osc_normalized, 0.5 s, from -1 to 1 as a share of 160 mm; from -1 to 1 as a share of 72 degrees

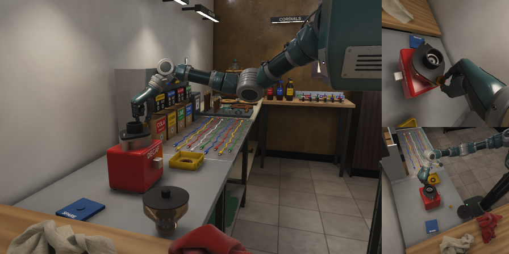R 686 -215 932, 2 0 -100, 72 69 2, 1, tips 13 37 123, 16 61 127, 6 44 70, -10 40 62, -21 40 56. Base. Camera 183 675 1167, 32 -92 -25, -94 -33 -1

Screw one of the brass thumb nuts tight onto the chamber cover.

[0.002, 0.009, 0.001, -0.001, -0.002, -0.001, 1.00, 0.000, 0.000, 0.000, 0.000, 0.000, 0.000, 0.000, 0.001, -0.020, 0.001, 0.005, -0.028, -0.006, 0.005, -0.022, 0.000, 0.002, 0.003]
